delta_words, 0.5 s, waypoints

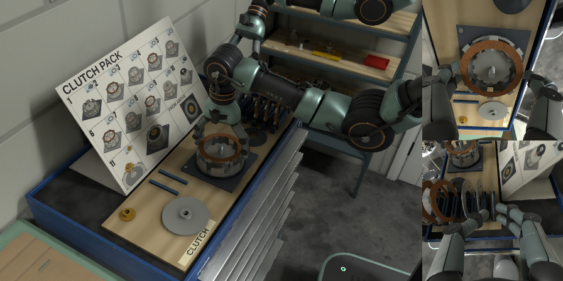R 82 637 1055, -36 71 -61, -86 0 51, 12, tips 0 -15 145, 12 14 147, -12 14 147. L 29 683 742, 0 100 1, 87 0 -49, 112, tips 0 65 146, 12 -65 147, -12 -62 148. Base. Camera 757, 0 67 74, 100 -1 0

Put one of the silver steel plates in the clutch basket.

R left 10 down 17 near 16 tipaway 0 close 9t500504500i500495500m500495500 L down 6 tipaway 0 close 15t500489502i500513503m500504501 B500500500
